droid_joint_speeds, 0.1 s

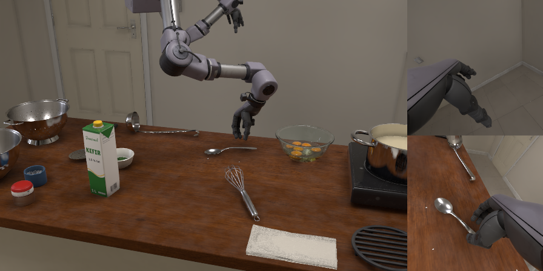R joints -16 43 97 64 -92 -95, 240 -464 61, -13 -26 -96, -22 95 -23, 31, tips 15 24 124, 22 69 125, 5 70 126, -11 40 66, -27 38 59. L joints 16 -10 112 -39 -90 46, 515 310 315, 22 -1 -98, -54 -83 -12, 96, tips 15 12 123, 26 -105 124, 5 -106 125, -16 -106 122, -40 -102 103. Torso joints 705. Base. Camera -310 -1824 715, 26 88 -41, 96 -29 -1

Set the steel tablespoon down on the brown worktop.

[-0.33, 0.25, 0.92, -0.24, -0.06, 0.81, 0.61, 0.000, -0.040, 0.000, 0.010, 0.030, 0.000, 0.000, 0.034, -0.001, 0.000, 0.000, 0.000, 0.000, 0.000, 0.000, 0.01, 0.00, 0.00, 0.00, 0.00, 0.00, 0.00, 0.000, 0.000, 0.000, 0.000, 0.000, 0.000, 0.000, 0.000, 0.000, 0.000, 0.000, 0.000, 0.000, 0.000, 0.000, -0.001, 0.000, 0.000, 0.00]
